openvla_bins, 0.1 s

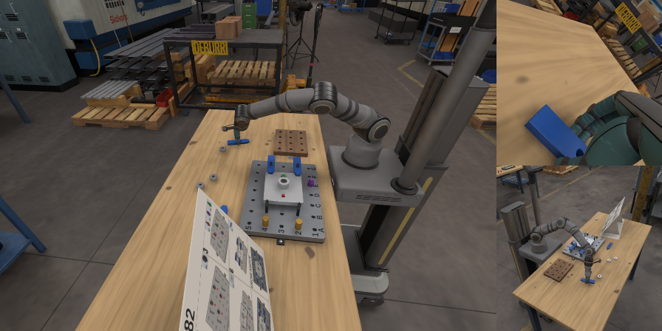R -50 -118 1166, 0 79 62, -16 -61 78, 26, tips 13 19 105, 18 57 106, 4 57 106. Base. Camera 633, -1 -79 -61

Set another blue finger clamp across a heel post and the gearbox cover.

128 128 128 128 128 128 33 128 130 127 128 126 127 128 129 127 128 128 128
